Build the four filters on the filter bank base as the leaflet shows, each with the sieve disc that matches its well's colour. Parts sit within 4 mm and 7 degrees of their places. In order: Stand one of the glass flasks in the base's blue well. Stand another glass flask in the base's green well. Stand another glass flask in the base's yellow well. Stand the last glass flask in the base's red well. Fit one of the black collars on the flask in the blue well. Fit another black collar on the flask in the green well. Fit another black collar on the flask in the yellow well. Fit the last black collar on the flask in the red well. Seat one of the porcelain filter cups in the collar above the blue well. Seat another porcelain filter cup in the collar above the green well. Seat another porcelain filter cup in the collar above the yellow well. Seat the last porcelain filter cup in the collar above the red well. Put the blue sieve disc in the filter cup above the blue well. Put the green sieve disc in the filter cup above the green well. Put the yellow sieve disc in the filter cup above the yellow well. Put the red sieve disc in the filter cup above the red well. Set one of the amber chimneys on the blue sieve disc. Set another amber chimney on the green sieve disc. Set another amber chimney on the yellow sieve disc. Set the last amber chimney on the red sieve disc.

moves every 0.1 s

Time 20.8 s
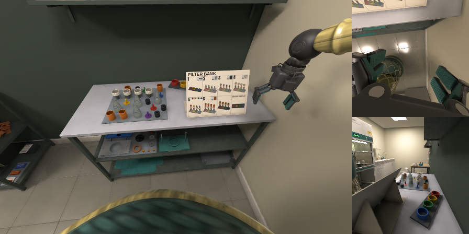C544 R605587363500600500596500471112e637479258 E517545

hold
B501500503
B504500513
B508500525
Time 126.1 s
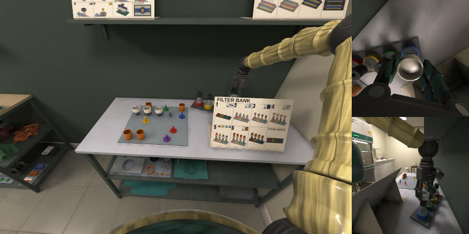C539 R607619451500600500553500415054e615510343 E487540

R499499500
hold
hold
hold
R499499499500500500517
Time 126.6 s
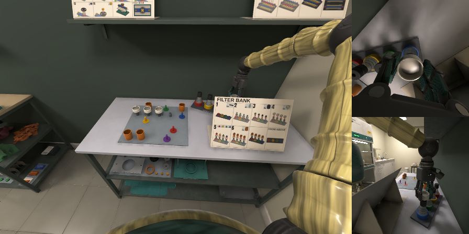C539 R606619451500600500553500415054e615510343 E487540

R499497499
R499490500
R498482500
R493475499
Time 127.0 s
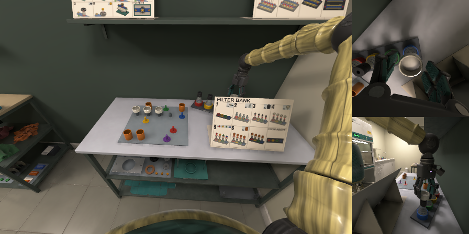C539 R606615451499600500553500415072e615508342 E487540

R484472498
R467477498
R453488498
R445497498e473488505
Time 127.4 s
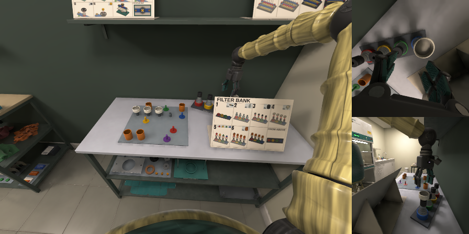C539 R591607450500600500553500415072e608501341 E487540

R444503497e474492507
R445507496500500500500e473494508
R444508497e471495509
R443509497e470497510
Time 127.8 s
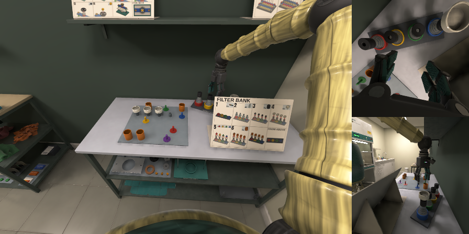C539 R566610449500600500553500415072e596498345 E487540

R445509497e470498510
R445508497e469499509
R445508497e468500509
R444509497e467501509
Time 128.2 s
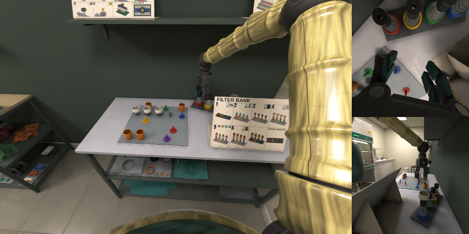C539 R543614448500600500553500415072e581498349 E487540

R445508497e467502509
R444508496e466503508
R444509497e465505508
R445509497e465506508
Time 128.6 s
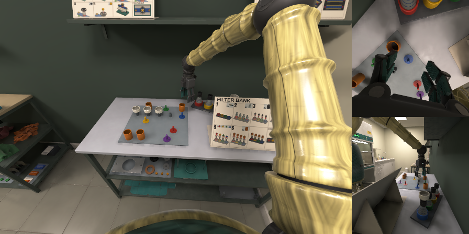C539 R519618447500600500553499415072e566499353 E487540

R445509497e465507507
R445508497e464508506
R444508497e464510506
R445509497e464511505
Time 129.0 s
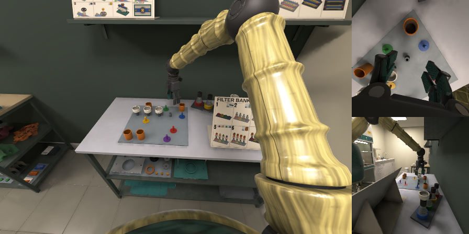C539 R495622445500600500553499415072e550503356 E487540

R445510497e463512504
R449512498e466515505
R454514498e469516505
R467515498e477513503
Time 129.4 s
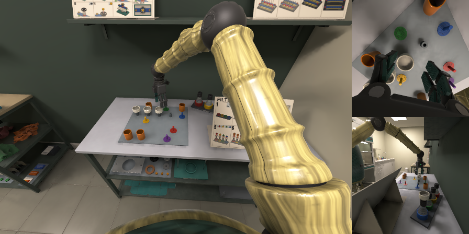C539 R474627444500600499553499415072e535510358 E487540

R480514498e485511503
R492512499e494507502
R498508500e498504502
R500506500e500503502
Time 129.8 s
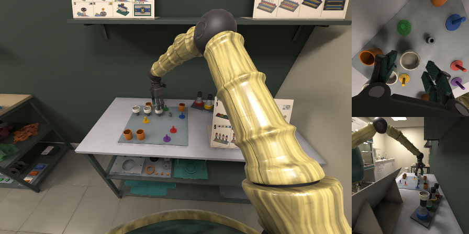C539 R470632444500600500553500415072e530513359 E487540

R500504500e501502501
R500502500e501501501
R500501500
hold
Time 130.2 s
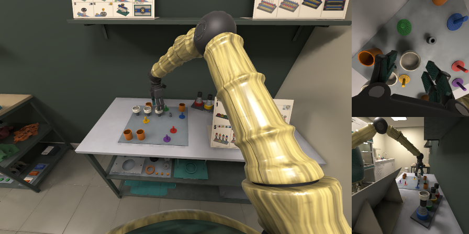C539 R470633444500600500553500415072e530514360 E487540

hold
hold
R500506500
R500514501
R500518501
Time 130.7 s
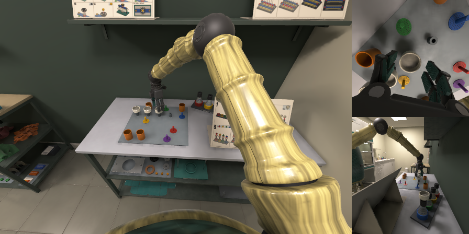C539 R470636444500600500553500415072e530516361 E487540

R500517500
R500513499
R500508499
R500503500
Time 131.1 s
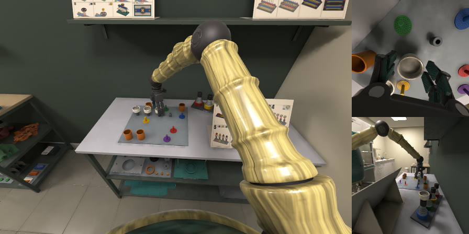C539 R471642444500600500553500415072e529519362 E487540

hold
hold
R500499500500500500476
hold
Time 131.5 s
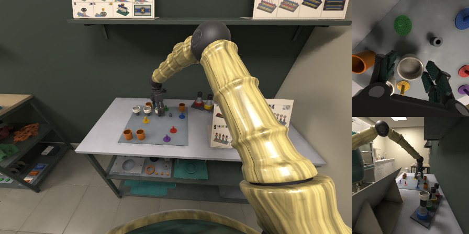C539 R471642444500600500553500415067e529519362 E487540

hold
hold
R500498499
R500491499
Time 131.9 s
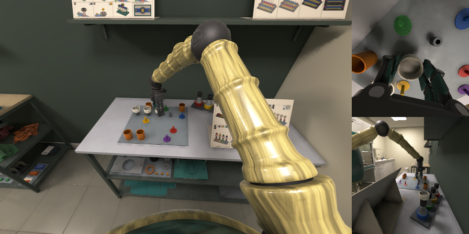C539 R471642444500600500553500415054e529519362 E487540

R500482500
R501469500501500500504e507484493
R505461500500501500500
R519463503500503500500
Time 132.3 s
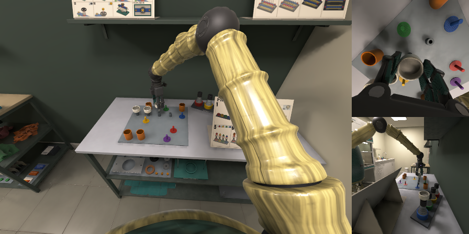C539 R472628445500600500552500414054e531512359 E487540

R535472505499505500500
R547481507499506500500
R552486507500506500500e534487496
R554488507500506500500e536489497
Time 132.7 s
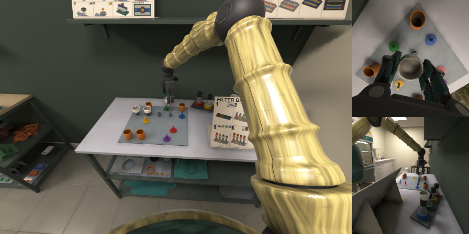C539 R493620447499600500544500410054e543505356 E487540

R554488507500506500500e534490496
R553488507500506499500e531492496
R554489507500506499500
R553489507500506499500
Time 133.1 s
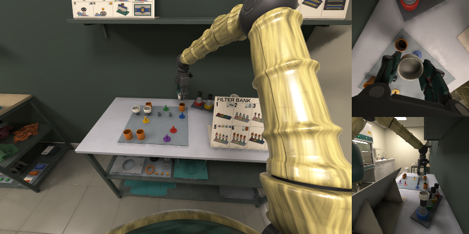C539 R516615451500600500536500407054e558501354 E487540

R554489507500506500500
R553488507500506500500e530497496
R553488508500506500500e530498496
R553489508500506499500e528499496
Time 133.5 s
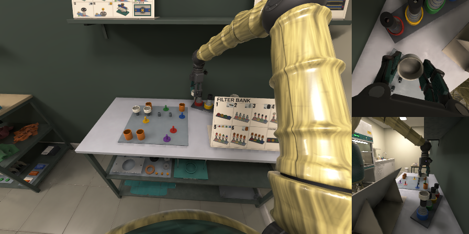C539 R540611454499600500527501404054e571499352 E487540

R553489507500506499500
R553489506500506499500
R553488507500506500500
R553489507500506500500e526504496
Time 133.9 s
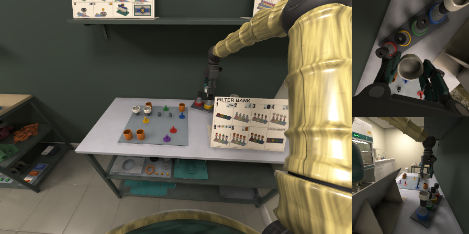C539 R563606457499600500518500402054e582499350 E487540

R552490507500506499500e526506497
R550493507500505499500
R546496506500503500500
R534501504500502500500
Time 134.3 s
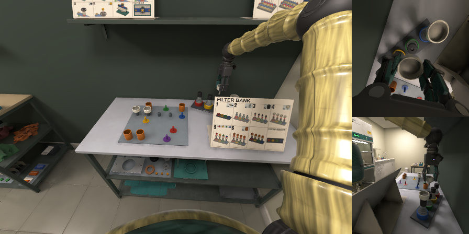C539 R584604460499600500512500401054e593502348 E487540

R522506503
R510508502
R502508500
R499505499
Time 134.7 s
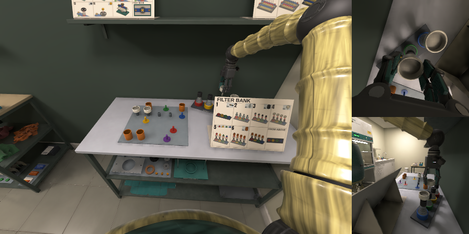C539 R588607461500600500511500401054e595505349 E487540

R498503499
hold
R499501499
hold
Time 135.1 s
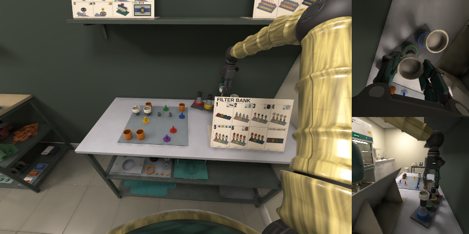C539 R588608461500600500511500401054e595505350 E487540

hold
hold
R499500500
R500503500
R500505500
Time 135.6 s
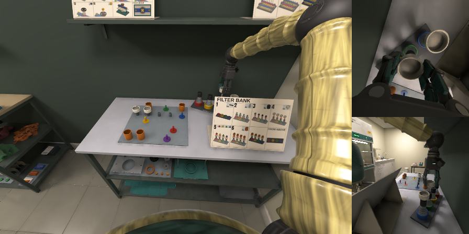C539 R588609461500600500511500401054e595505350 E487540

R500505499
R499504499
R499504499
R499505500
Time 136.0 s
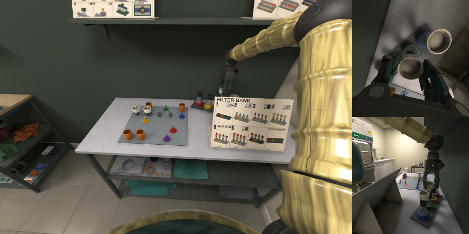C539 R588612461500600500511500401054e595506351 E487540

R500505500
R500505499
R499505499
R499505499e503504501
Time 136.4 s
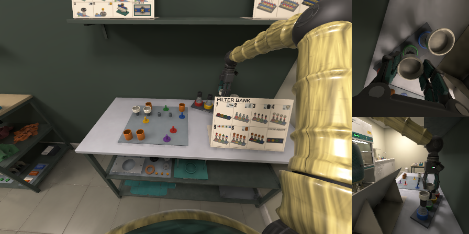C539 R588614461500600500511500401054e595507351 E487540

R499505500
R500505500
R499504500
R499504499
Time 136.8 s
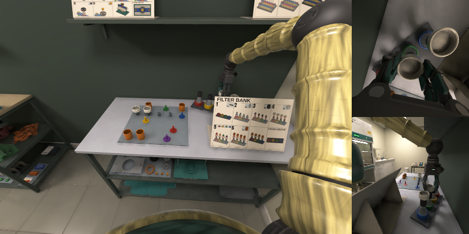C539 R588617461500600500511500401054e596508352 E487540

R499504499
R500505500
R500505500
R499503499
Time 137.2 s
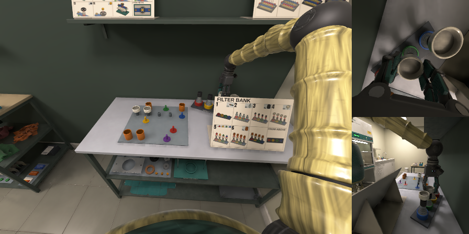C539 R588619461500600500511500401054e596509352 E487540

hold
R499500499
hold
R500500500500500500517
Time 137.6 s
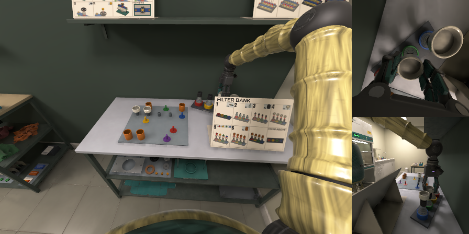C539 R588619461500600500511500401054e596509353 E487540

hold
R499499500
R499492500
R499484500
